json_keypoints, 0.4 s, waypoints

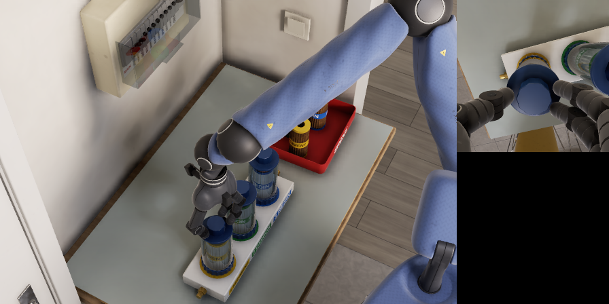R 512 186 1086, 1 0 -100, 17 -98 0, 47, tips 0 -35 177, 15 35 178, -15 34 178. Camera -287 648 2472, 54 -34 -77, -55 -84 -1
{"arm": {"points": [511.2, 185.3, 1206.0, 506.0, 218.8, 1086.1, 517.7, 152.7, 1085.9], "thumb": [0.0, -35.5, 176.9], "index": [15.2, 34.6, 178.2], "middle": [-15.2, 33.6, 177.7]}}

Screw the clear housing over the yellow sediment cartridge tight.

{"arm": {"points": [509.7, 184.0, 1206.6, 481.7, 201.3, 1086.4, 539.1, 166.5, 1086.7], "index": [15.2, 35.0, 178.2], "middle": [-15.2, 32.9, 177.6]}}
